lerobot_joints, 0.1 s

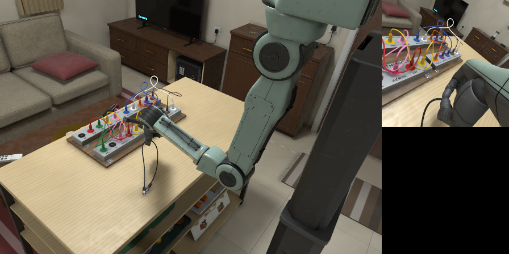R joints -1 1 103 -34 -82 69, 561 -96 110, 14 1 -99, 38 -92 4, 0, tips 22 45 129, 25 61 131, 8 54 76, -13 51 67. Torso joints 774. Base. Camera -118 680 931, 43 -69 -58, -81 -58 9
{"j1.pos": -1.1, "j2.pos": 0.9, "j3.pos": 103.4, "j4.pos": -33.9, "j5.pos": -82.3, "j6.pos": 69.2, "grip.pos": 0, "thumb_x.pos": 22.3, "thumb_y.pos": 44.7, "thumb_z.pos": 128.6, "index_x.pos": 25.1, "index_y.pos": 61.4, "index_z.pos": 131.4, "middle_x.pos": 8.1, "middle_y.pos": 54.3, "middle_z.pos": 75.6, "ring_x.pos": -13.4, "ring_y.pos": 51.3, "ring_z.pos": 67.4, "t1.pos": 773.6, "forward.pos": 0.0, "left.pos": 0.0, "turn_left.pos": 0.0}

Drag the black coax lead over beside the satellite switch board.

{"j1.pos": 2.2, "j2.pos": 1.0, "j3.pos": 95.6, "j4.pos": -34.8, "j5.pos": -75.0, "j6.pos": 72.0, "grip.pos": 0, "thumb_x.pos": 23.4, "thumb_y.pos": 50.5, "thumb_z.pos": 126.3, "index_x.pos": 27.2, "index_y.pos": 54.3, "index_z.pos": 127.2, "middle_x.pos": 8.1, "middle_y.pos": 54.4, "middle_z.pos": 75.5, "ring_x.pos": -13.4, "ring_y.pos": 51.4, "ring_z.pos": 68.1, "t1.pos": 773.6, "forward.pos": -0.1, "left.pos": 0.0, "turn_left.pos": 0.0}
